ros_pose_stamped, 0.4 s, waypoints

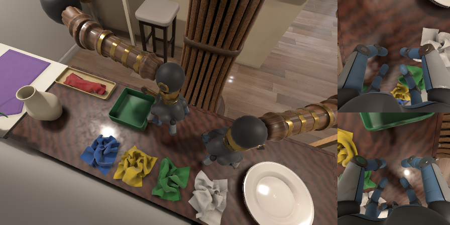R 545 -52 124, -1 0 -100, -56 83 0, 61, tips 0 -41 179, 40 0 178, 0 40 178, -39 0 178. L 597 171 101, -7 -3 -100, 45 89 -6, 53, tips 0 36 178, 36 0 178, 0 -36 178, -36 0 178. Base. Camera 818 41 745, -44 -15 -88, -36 93 2
right_pose: {position: {x: 0.5449, y: -0.0517, z: 0.1236}, orientation: {x: 0.292, y: -0.956, z: 0.000, w: 0.004}}
right_gripper: {position: 0.0610}
right_thumb: {thumb_x: 0.0000, thumb_y: -0.0406, thumb_z: 0.1788}
right_index: {index_x: 0.0399, index_y: 0.0000, index_z: 0.1781}
right_middle: {middle_x: 0.0003, middle_y: 0.0400, middle_z: 0.1781}
right_ring: {ring_x: -0.0395, ring_y: 0.0001, ring_z: 0.1785}
left_pose: {position: {x: 0.5965, y: 0.1709, z: 0.1006}, orientation: {x: -0.233, y: -0.972, z: 0.023, w: 0.030}}
left_gripper: {position: 0.0526}
left_thumb: {thumb_x: 0.0000, thumb_y: 0.0365, thumb_z: 0.1782}
left_index: {index_x: 0.0361, index_y: 0.0002, index_z: 0.1777}
left_middle: {middle_x: -0.0001, middle_y: -0.0357, middle_z: 0.1779}
left_ring: {ring_x: -0.0361, ring_y: 0.0002, ring_z: 0.1777}
base: {forward: 0.0000, left: 0.0000, turn_left: 0.000}

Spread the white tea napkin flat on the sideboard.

right_pose: {position: {x: 0.5789, y: 0.0088, z: 0.1108}, orientation: {x: 0.244, y: -0.970, z: -0.002, w: 0.001}}
right_gripper: {position: 0.0528}
right_thumb: {thumb_x: 0.0000, thumb_y: -0.0372, thumb_z: 0.1787}
right_index: {index_x: 0.0376, index_y: 0.0000, index_z: 0.1785}
right_middle: {middle_x: -0.0007, middle_y: 0.0384, middle_z: 0.1785}
right_ring: {ring_x: -0.0370, ring_y: 0.0001, ring_z: 0.1788}
left_pose: {position: {x: 0.6409, y: 0.2229, z: 0.0775}, orientation: {x: -0.197, y: -0.979, z: 0.033, w: 0.048}}
left_gripper: {position: 0.0470}
left_thumb: {thumb_x: 0.0000, thumb_y: 0.0322, thumb_z: 0.1770}
left_index: {index_x: 0.0319, index_y: 0.0002, index_z: 0.1766}
left_middle: {middle_x: -0.0001, middle_y: -0.0316, middle_z: 0.1768}
left_ring: {ring_x: -0.0320, ring_y: 0.0002, ring_z: 0.1766}
base: {forward: 0.0000, left: 0.0002, turn_left: 0.000}
